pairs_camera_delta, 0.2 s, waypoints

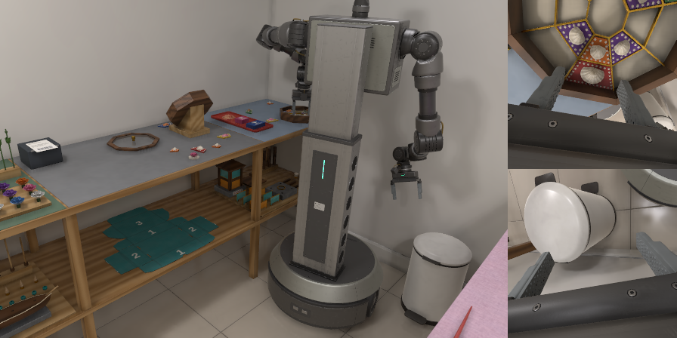R 737 134 1955, 9 100 -1, -77 8 64, 110. L 254 -300 2167, -3 91 42, 100 2 3, 70. Base. Camera 1423, 3 -91 -40

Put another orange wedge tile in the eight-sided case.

R: position x=+0 y=+0 z=+0 rotation rx=-0.3 ry=+0.1 rz=-0.7 | L: position x=-6 y=-20 z=+6 rotation rx=-0.7 ry=-0.1 rz=-0.1 grip=-3 | base forward=+0 left=+0 turn_left=-0.1
